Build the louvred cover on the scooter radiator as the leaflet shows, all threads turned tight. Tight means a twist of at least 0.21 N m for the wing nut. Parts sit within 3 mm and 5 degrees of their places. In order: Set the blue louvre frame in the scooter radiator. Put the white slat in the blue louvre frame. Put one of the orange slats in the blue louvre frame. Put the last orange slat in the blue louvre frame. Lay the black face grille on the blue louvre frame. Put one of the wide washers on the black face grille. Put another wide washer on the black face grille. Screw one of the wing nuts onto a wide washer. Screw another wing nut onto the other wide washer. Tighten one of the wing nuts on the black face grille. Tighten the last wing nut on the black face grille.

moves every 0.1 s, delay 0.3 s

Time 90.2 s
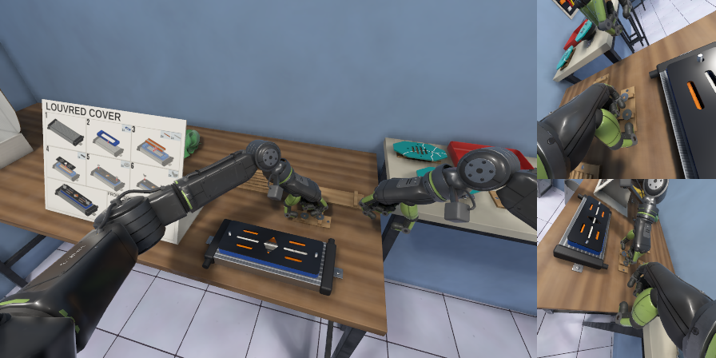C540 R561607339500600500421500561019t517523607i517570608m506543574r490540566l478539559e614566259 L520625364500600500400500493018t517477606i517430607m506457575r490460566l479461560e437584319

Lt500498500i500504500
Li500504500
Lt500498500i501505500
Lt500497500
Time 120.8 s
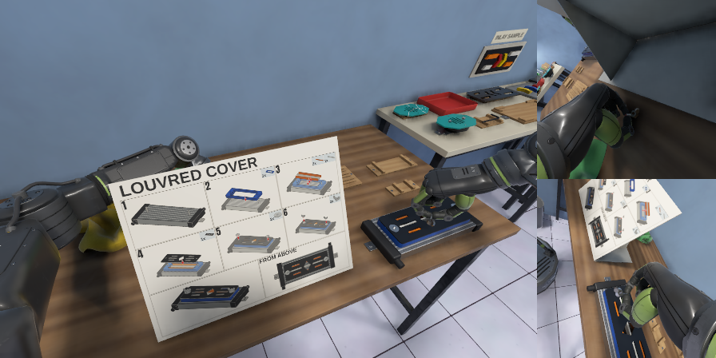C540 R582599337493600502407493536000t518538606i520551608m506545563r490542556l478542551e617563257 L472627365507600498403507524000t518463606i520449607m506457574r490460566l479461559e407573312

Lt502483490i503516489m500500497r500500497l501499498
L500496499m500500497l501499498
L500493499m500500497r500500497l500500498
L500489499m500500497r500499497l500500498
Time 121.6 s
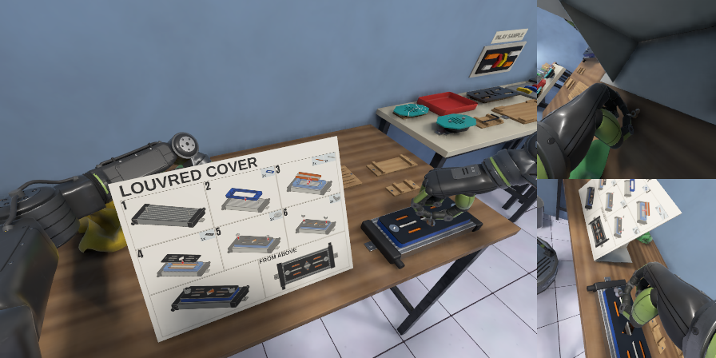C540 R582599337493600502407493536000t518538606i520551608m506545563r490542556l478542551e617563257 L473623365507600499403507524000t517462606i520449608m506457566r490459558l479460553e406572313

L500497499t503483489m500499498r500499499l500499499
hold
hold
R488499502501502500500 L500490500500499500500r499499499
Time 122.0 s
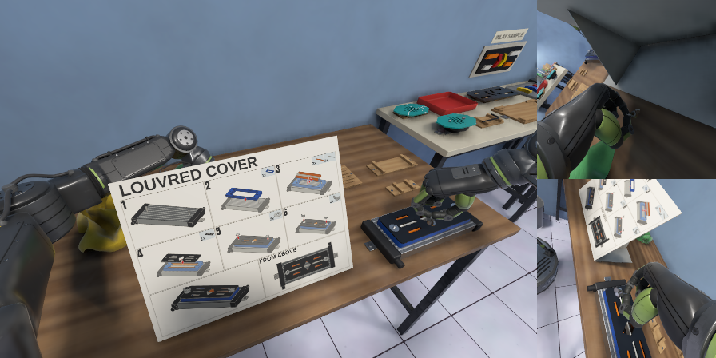C540 R582599337493600502407493536000t518538606i520551608m506545563r490542556l478542551e617563257 L473621365507600498403507524000t518462606i520449608m506456563r490459557l478459552e406570313

R476499505502503500500 L501480502500497500500
R466499508502505501500 L502469506501490500500
R463499509502506501500t503517489r500501499 L504462510501484499500
R468499507502505500500 L506455513501480499500
R477499505502503500500 L507451515501478499500e495479500
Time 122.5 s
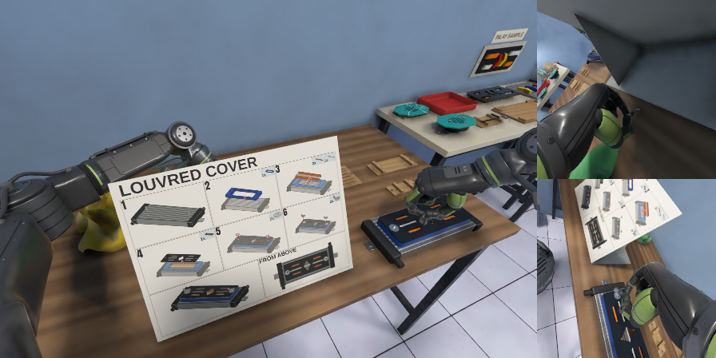C540 R575599339493600504408492539000t518538606i520551608m506545563r490542556l478542551e615564259 L473615366507600499402507520000t518462606i520449608m506455563r490458556l478458551e404567313

R489498503 L509449513501478499500e497477501
R496499500 L510448511501477499500e498476501
R500499499 L511451508501474499500
L512453505502472498500
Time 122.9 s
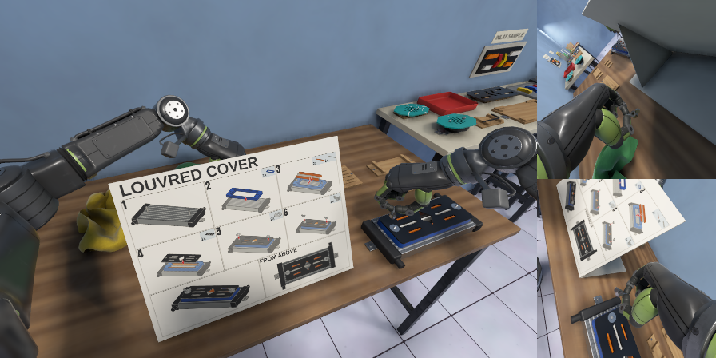C540 R563600342493600507411491544000t518538606i520551608m506545563r490543556l478542551e614565262 L476596372509600503401509490000t518462606i520449608m506455563r490458556l478458551e402559312

L513454503502470498500
L514454501501468499500
L515457499501469499500
L515460498502472498500
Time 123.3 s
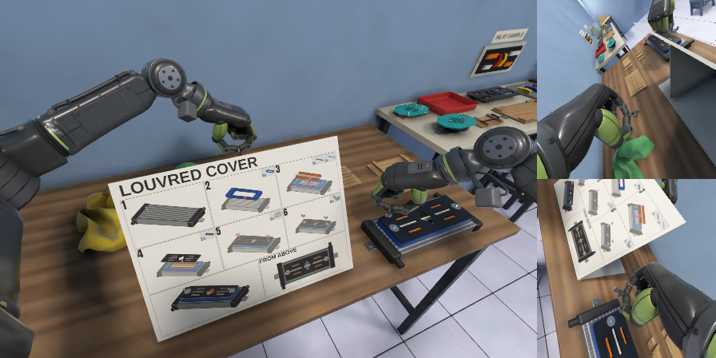C540 R563599342493600507411491544000t518538606i520551608m506545563r490543556l478542551e613565262 L480574376509599510413513453000t518462606i520449608m506455563r490458556l478458551e401549312

L512470498501478499500
L507479499500484499500
L503489499500492499500
hold
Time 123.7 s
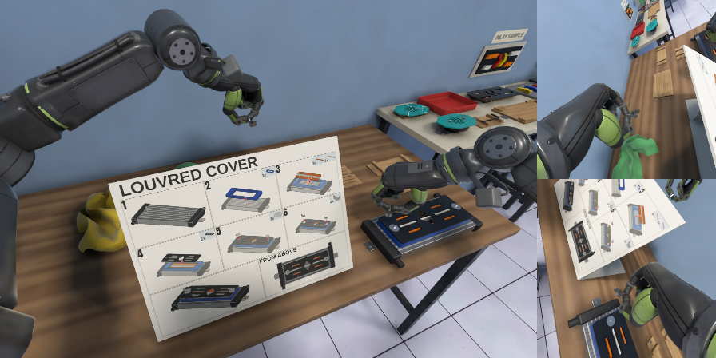C540 R563599342493600507411491544000t518538606i520551608m506545563r490543556l478542551e613565262 L486556376507598516441517421000t518462606i520449608m506455563r490458556l478458551e407539315

hold
hold
B501496502
B502489506
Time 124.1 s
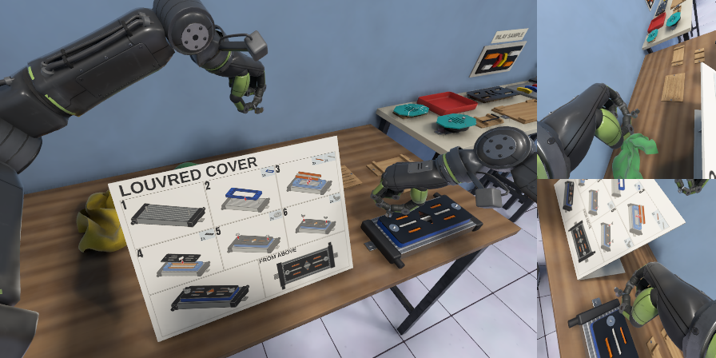C540 R563599342493600507411491544000t518538606i520551608m506545563r490543556l478542551e613565262 L487553376506598516450517415000t518462606i520449608m506455563r490458556l478458551e408537315

B503480510
L504498498 B504472514
L504498498501499501500 B506465518
B507458522
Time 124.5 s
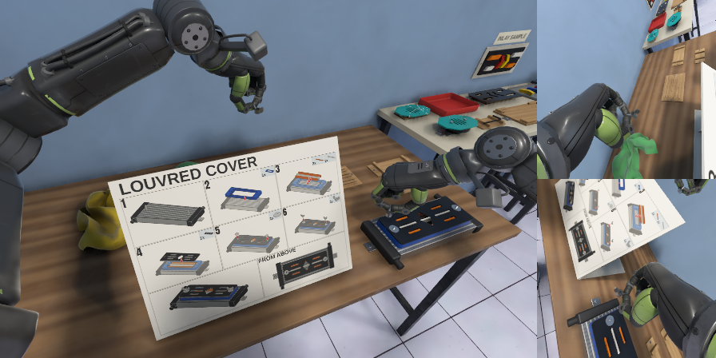C540 R563599342493600507411491544000t518538606i520551608m506545563r490543556l478542551e615565261 L488553376506598516450517415000t518462606i520449608m506455563r490458556l478458551e410537315

L501499499 B508452525
B509446528
B510443530
B511439532
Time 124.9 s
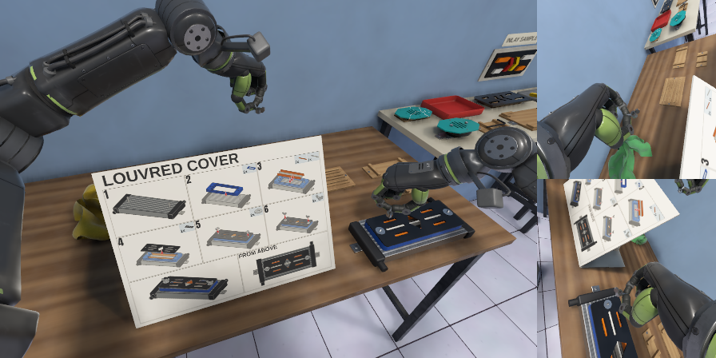C540 R563599342493600507411491544000t518538606i520551608m506545563r490543556l478542551e614565262 L488553376506598517451518415000t518462606i520449608m506455563r490458556l478458551e409537315

B512436533
B512432535
B512433535
B513432536
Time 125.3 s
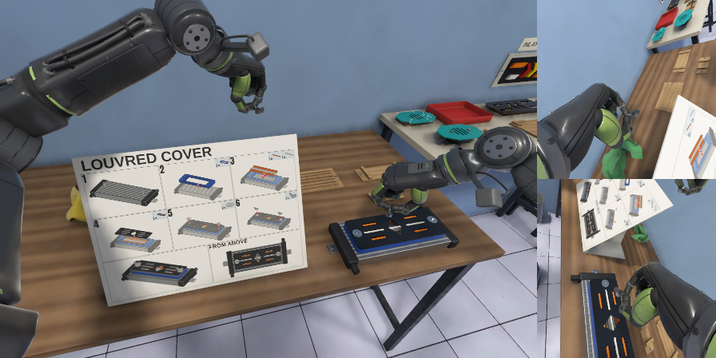C540 R563599343493600507411491544000t518538606i520551608m506545563r490543556l478542551e614565262 L488553376506598517451518415000t518462606i520449608m506455563r490458556l478458551e409537315

B513433535
B512434534
B511438532
B510442531
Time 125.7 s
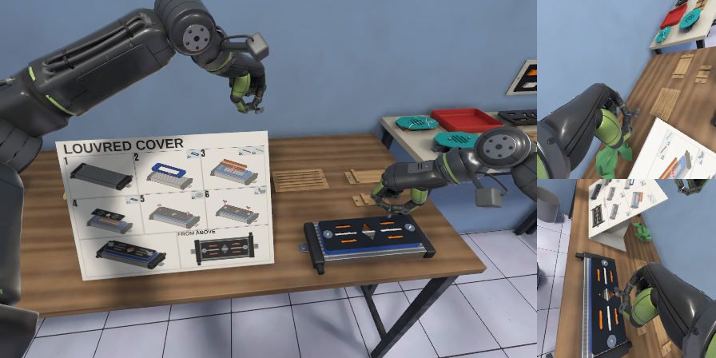C540 R563599343493600507411491544000t518538606i520551608m506545563r490543556l478542551e613565262 L487553376506598517451518415000t518462606i520449608m506455563r490458556l478458551e409537315

B509446529
B508451526
B508457522
B506464518
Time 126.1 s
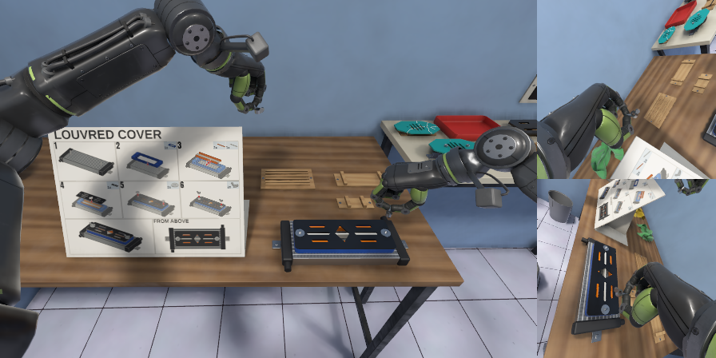C540 R562599342493600507411491544000t518538606i520551608m506545563r490543556l478542551e613565262 L487553376505598517451518415000t518462606i520449608m506455563r490458556l478458551e408537315

B505471515
B503479511
Lt503483490i504516487r500499500 B502486508
hold
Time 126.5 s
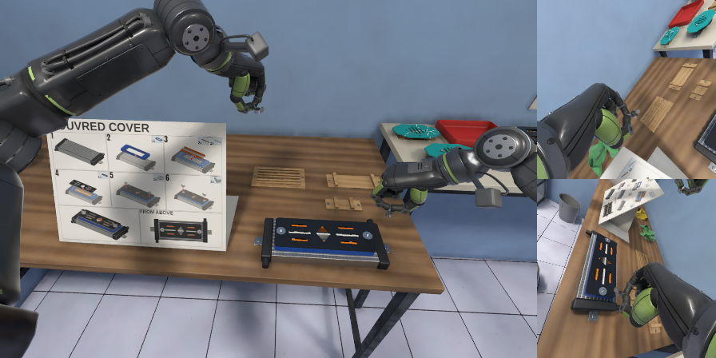C540 R562600342493599507411490544000t518538606i520551608m506545563r490543556l478542551e612565262 L487553376505598517451517415000t518462606i520449608m506455563r490458556l478458551e407537315

hold
hold
hold
hold
